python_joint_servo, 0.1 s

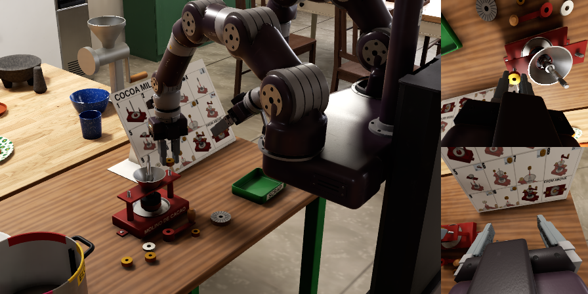R joints -3 36 49 95 0 -46 0, 508 -163 1040, 71 4 -70, 5 -100 -1, 94. L joints -16 58 24 63 0 36 168, 527 60 1013, 0 0 -100, 46 89 0, 25. Torso joints 939. Base. Camera -499 1088 1786, 57 -69 -45, -77 -64 0
right.servo_j([-0.060, 0.637, 0.851, 1.664, 0.006, -0.802, 0.007])
right.gripper.move(0.094)
left.servo_j([-0.271, 1.005, 0.415, 1.098, -0.004, 0.623, 2.939])
left.gripper.move(0.025)
torso.move(0.939)
base.move(0.000, 0.000, 0.000)

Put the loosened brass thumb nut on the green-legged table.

right.servo_j([-0.060, 0.636, 0.851, 1.665, 0.006, -0.803, 0.007])
left.servo_j([-0.274, 0.987, 0.429, 1.120, -0.005, 0.606, 2.907])
left.gripper.move(0.015)
